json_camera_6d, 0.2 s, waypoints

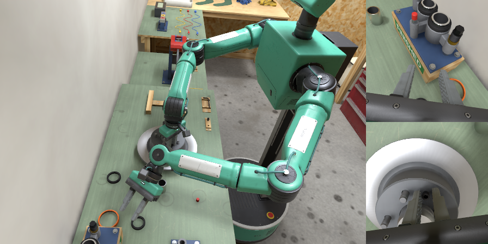R -51 98 1139, -9 74 67, -69 44 -57, 18. L -173 289 840, -51 86 -5, -80 -45 40, 41. Base. Camera 942, 8 -74 -67
{"right": {"position": [-0.051, 0.098, 1.139], "rotation": [0.715, 0.513, -0.475, -0.694, 0.435, -0.574], "gripper": 0.018}, "left": {"position": [-0.173, 0.289, 0.840], "rotation": [-0.320, -0.240, -0.917, -0.800, -0.451, 0.397], "gripper": 0.041}, "base": [0.000, 0.000, 0.000]}

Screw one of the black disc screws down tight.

{"right": {"position": [-0.051, 0.098, 1.138], "rotation": [0.968, 0.219, -0.120, -0.235, 0.635, -0.736], "gripper": 0.018}, "left": {"position": [-0.173, 0.288, 0.840], "rotation": [-0.319, -0.239, -0.917, -0.800, -0.451, 0.396], "gripper": 0.041}, "base": [0.000, 0.000, 0.000]}
